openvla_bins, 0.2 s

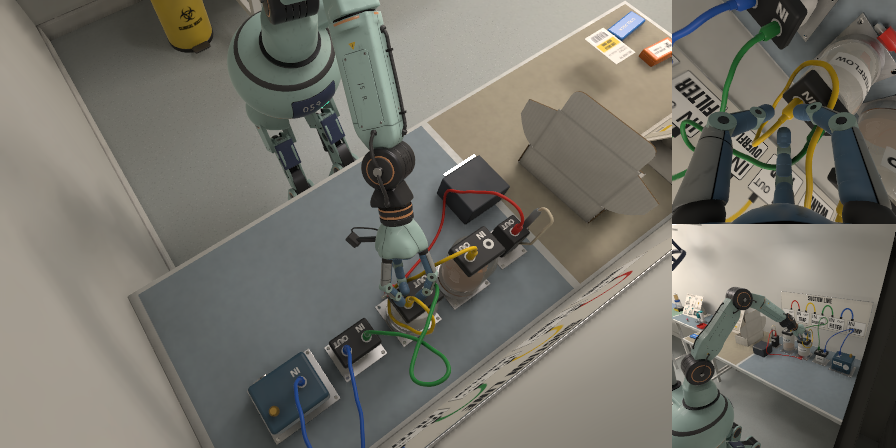R 136 131 824, 19 92 34, 76 -36 55, 25, tips 0 -21 147, 18 10 146, -17 10 146. Base. Camera 991, -2 -41 -91

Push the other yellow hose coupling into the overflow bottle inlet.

127 119 121 128 128 128 58 128 129 128 128 128 128 127 128 128 128 128 128
